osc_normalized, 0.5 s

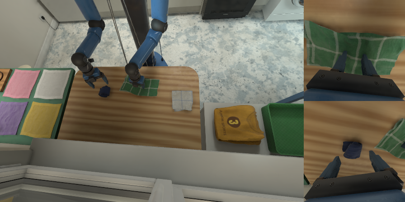R 446 -201 240, 16 6 -99, -35 94 0, 88. L 415 53 152, 0 0 -100, 17 98 0, 45. Base. Camera 812 276 1028, -31 -14 -94, -8 99 -12

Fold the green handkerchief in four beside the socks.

[0.000, 0.000, 0.000, 0.000, 0.000, 0.000, -0.86, 0.001, -0.001, -0.009, 0.000, 0.000, 0.000, 0.11, 0.000, 0.000, 0.000]
